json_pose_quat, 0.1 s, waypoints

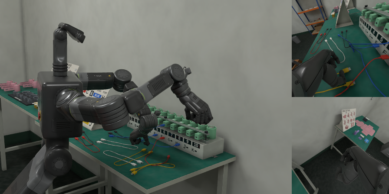R 473 -430 323, 14 25 -96, 65 -75 -10, 11, tips 17 29 106, 17 66 108, 6 43 74, -10 40 65, -21 39 60. L 430 107 40, 33 23 -92, 57 -82 0, 14, tips 17 -27 107, 17 -67 108, 7 -44 74, -10 -40 66, -21 -39 59. Base. Camera -180 -1666 776, 32 91 -25, 94 -33 1
{"right": {"position": [0.473, -0.430, 0.323], "rotation": [0.095, -0.929, -0.339, -0.112], "gripper": 0.011, "thumb": [0.017, 0.029, 0.106], "index": [0.017, 0.066, 0.108], "middle": [0.006, 0.043, 0.074], "ring": [-0.010, 0.040, 0.065], "little": [-0.021, 0.039, 0.060]}, "left": {"position": [0.430, 0.107, 0.040], "rotation": [0.063, -0.934, -0.294, -0.194], "gripper": 0.014, "thumb": [0.017, -0.027, 0.107], "index": [0.017, -0.067, 0.108], "middle": [0.007, -0.044, 0.074], "ring": [-0.010, -0.040, 0.066], "little": [-0.021, -0.039, 0.059]}, "base": [0.000, 0.000, 0.000]}

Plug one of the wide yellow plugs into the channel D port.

{"right": {"position": [0.473, -0.431, 0.323], "rotation": [0.095, -0.931, -0.334, -0.111], "index": [0.017, 0.065, 0.108], "middle": [0.006, 0.044, 0.074]}, "left": {"position": [0.437, 0.110, 0.010], "rotation": [0.041, -0.959, -0.194, -0.202], "thumb": [0.018, -0.025, 0.107], "middle": [0.007, -0.043, 0.073], "ring": [-0.010, -0.041, 0.066], "little": [-0.021, -0.039, 0.060]}, "base": [-0.001, 0.000, -0.001]}
